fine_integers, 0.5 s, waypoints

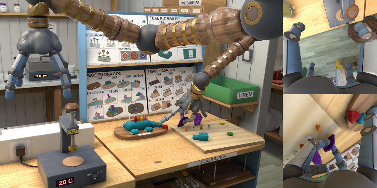R 575 -433 924, 38 -25 -89, 74 -49 45, 4, tips 0 -11 179, 136 0 166, 0 12 179, -140 0 163. L 675 449 1257, 0 0 -100, 0 -100 0, 195, tips 0 110 179, 110 0 179, 0 -110 179, -110 0 179. Base. Camera -66 1056 1490, 51 -82 -26, -84 -54 4
57506,-43278,92441,23920,12816,3093,379,0,-1126,17871,13629,2,16579,-4,1213,17910,-14020,19,16277,67544,44868,125726,-31401,7,33,19540,0,10975,17884,10975,2,17884,4,-10977,17882,-10978,3,17882,0,0,0

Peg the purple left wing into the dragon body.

59634,-40275,98359,23873,12927,3122,0,0,-909,17735,14131,2,16154,-4,889,17690,-14121,19,16203,67527,44858,125738,-31403,8,24,19540,0,10975,17884,10975,2,17884,4,-10977,17882,-10978,3,17882,1,7,-1
